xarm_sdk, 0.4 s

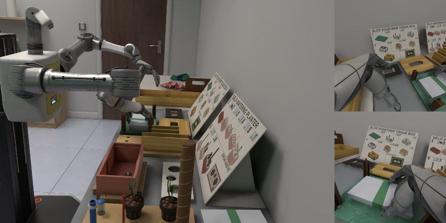R 513 68 50, 21 43 -88, 98 -12 17, 77, tips 11 1 133, 25 87 136, 8 102 135, -10 103 131. L 548 339 184, -4 -50 -87, -100 7 0, 104, tips 9 10 133, 25 -112 135, 7 -113 135, -11 -113 131. Base. Camera 536 -1301 539, 8 95 -30, 100 -7 5
right.set_servo_cartesian([512.7, 67.8, 50.1, 168.8, -26.6, 88.0])
right.set_gripper_position(630)
right.move_thumb(10.6, 1.4, 133.4)
right.move_index(24.6, 87.2, 135.8)
right.move_middle(7.7, 101.8, 135.4)
right.move_ring(-10.3, 103.4, 131.1)
left.set_servo_cartesian([548.0, 338.9, 184.1, 180.0, -30.1, -94.1])
left.set_gripper_position(850)
left.move_thumb(8.8, 10.0, 133.1)
left.move_index(24.9, -112.4, 134.9)
left.move_middle(6.5, -112.6, 135.3)
left.move_ring(-11.3, -113.2, 131.3)
base.move(0.0, 0.0, 0.0)

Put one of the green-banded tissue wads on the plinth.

right.set_servo_cartesian([512.7, 67.7, 49.8, 168.9, -26.5, 88.0])
right.set_gripper_position(768)
right.move_thumb(9.3, -6.6, 133.3)
right.move_index(24.6, 101.2, 135.8)
right.move_middle(6.8, 111.9, 135.3)
right.move_ring(-10.8, 110.5, 131.1)
left.move_thumb(8.8, 9.9, 133.1)
left.move_index(24.9, -112.5, 134.8)
left.move_ring(-11.3, -113.3, 131.3)
